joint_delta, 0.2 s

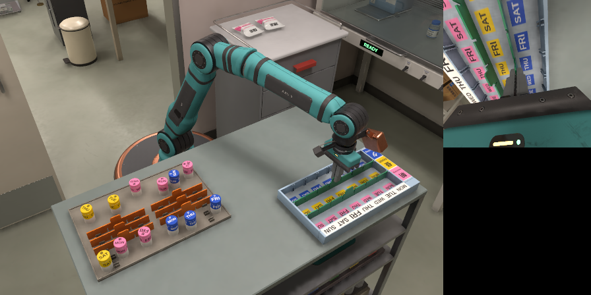R joints -8 21 75 0 83 -75, 864 115 934, 0 0 -100, -99 11 0, 2. Base. Camera 1380 -734 1869, -60 46 -65, 62 79 -2

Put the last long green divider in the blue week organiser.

R500500500499500500518 B500500500
